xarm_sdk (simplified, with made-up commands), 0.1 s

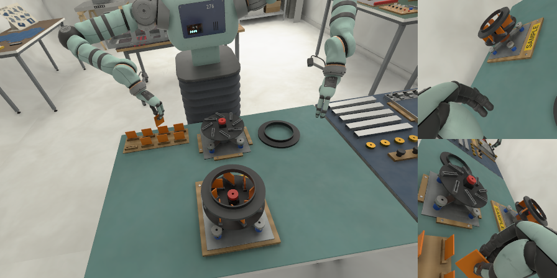R 368 -244 145, 0 0 -100, 69 73 0, 0, tips 13 34 104, 19 45 105, 5 45 104. L 530 329 173, 0 0 -100, -87 50 0, 46, tips 13 -10 104, 20 -68 105, 6 -69 105. Base. Camera 1099 -88 644, -74 3 -67, 13 99 -10
right.set_servo_cartesian([367.9, -244.2, 145.0, 179.8, 0.0, 136.6])
right.set_gripper_position(0)
right.move_thumb(12.7, 33.9, 103.9)
right.move_index(19.5, 45.0, 104.8)
right.move_middle(4.6, 44.8, 104.4)
left.set_servo_cartesian([530.0, 329.5, 173.5, 179.8, 0.1, -120.0])
left.set_gripper_position(486)
left.move_thumb(13.1, -10.0, 104.2)
left.move_index(19.8, -68.2, 105.2)
left.move_middle(5.6, -69.0, 105.3)
base.move(0.0, 0.0, 0.0)

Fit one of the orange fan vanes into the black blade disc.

right.set_servo_cartesian([365.3, -180.2, 150.5, 179.4, -0.3, 156.1])
right.move_thumb(13.9, 45.7, 99.1)
right.move_index(18.1, 38.4, 102.2)
right.move_middle(4.4, 39.3, 101.8)
left.set_servo_cartesian([529.7, 329.6, 173.6, 179.9, 0.1, -120.0])
left.set_gripper_position(487)
left.move_thumb(13.7, -9.8, 104.2)
left.move_index(19.8, -68.8, 105.0)
left.move_middle(5.4, -69.4, 104.9)
base.move(0.0, -0.1, 0.0)
